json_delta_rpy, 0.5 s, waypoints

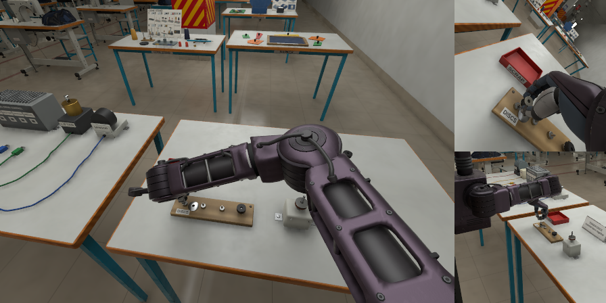R 471 161 59, 0 0 -100, 100 0 0, 13, tips 12 26 104, 20 51 105, 6 51 106, -8 36 47, -18 35 43. Base. Camera 135 7 542, 74 6 -67, 9 -100 0

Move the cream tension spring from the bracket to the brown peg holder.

{"arm": {"position": {"x": 0.1, "y": 0.2, "z": -8.3}, "grip": 0.00, "thumb": {"thumb_x": 0.7, "thumb_y": 8.2, "thumb_z": -2.1}, "index": {"index_x": -1.0, "index_y": -5.5, "index_z": -1.8}, "middle": {"middle_x": -0.1, "middle_y": -3.2, "middle_z": -1.1}, "ring": {"ring_x": -0.1, "ring_y": 0.1, "ring_z": -0.2}, "little": {"little_x": 0.2, "little_y": 0.0, "little_z": 0.0}}, "base": {"forward": 0.0, "left": -0.1, "turn_left": 0.0}}
